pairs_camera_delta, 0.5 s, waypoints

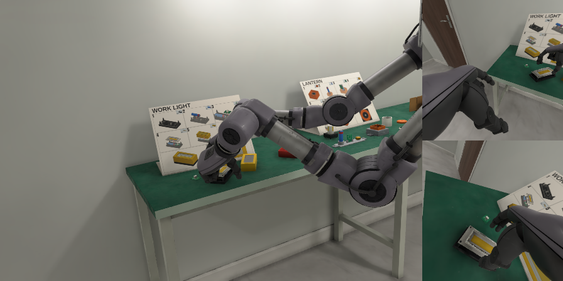R 37 80 1296, 10 96 27, -92 -1 38, 68, tips 15 5 125, 24 88 125, 5 88 125, -11 40 66, -27 38 59. L 29 98 951, 31 68 67, 92 -5 -38, 58, tips 15 3 124, 25 -95 126, 5 -44 74, -11 -40 66, -27 -38 59. Base. Camera 493, -10 -96 -27

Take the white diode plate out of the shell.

R: position x=+3 y=+21 z=+6 rotation rx=+0.3 ry=-0.1 rz=+0.3 grip=-17 thumb thumb_x=+0 thumb_y=+8 thumb_z=+0 index index_x=+0 index_y=-10 index_z=+0 middle middle_x=+0 middle_y=-10 middle_z=+0 ring ring_x=+0 ring_y=+0 ring_z=+0 little little_x=+0 little_y=+0 little_z=+0 | L: position x=+0 y=+0 z=+0 grip=+1 thumb thumb_x=+0 thumb_y=+0 thumb_z=+0 index index_x=+0 index_y=+0 index_z=+0 middle middle_x=+0 middle_y=+0 middle_z=+0 ring ring_x=+0 ring_y=+0 ring_z=+0 little little_x=+0 little_y=+0 little_z=+0 | base forward=+0 left=+0 turn_left=+0.0
